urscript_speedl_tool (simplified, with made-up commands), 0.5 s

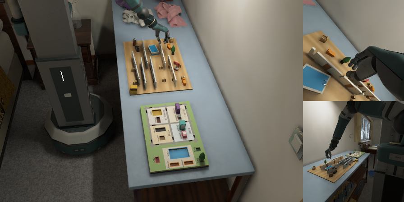R 77 1094 1582, 6 99 -15, 99 -4 12, 13, tips 15 32 125, 24 61 126, 6 61 126. Base. Camera 1214, 0 72 69, 100 0 0

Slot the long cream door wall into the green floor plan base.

speedl(in_tool([0.032, -0.010, 0.106, 0.00, 0.00, -0.02]), a=5)
rq_move(219)
set_thumb([0.000, 0.000, 0.000])
set_index([0.000, 0.000, 0.000])
set_middle([0.000, 0.000, 0.000])
set_base([0.000, 0.000, 0.000])
